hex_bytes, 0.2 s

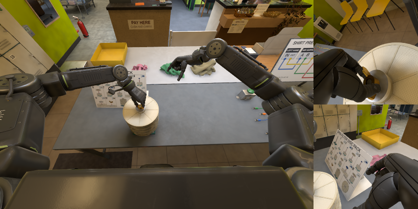R 85 353 422, -48 82 -32, -55 0 84, 50, tips 12 -3 104, 13 82 106, 5 37 62, -8 34 55, -18 33 50. L -93 489 320, 1 100 0, -86 1 51, 6, tips 21 -27 105, 12 -55 105, 6 -37 53, -9 -36 47, -19 -35 42. Base. Head -1 56. Camera 743, 0 83 56, 100 0 0

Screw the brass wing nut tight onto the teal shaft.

8008008008008008005F68008008008008008008008008008008008008008008007FC7FF7E680B7FD6B1EB983288381B7E778281A800800800800800800800800800800800800800800
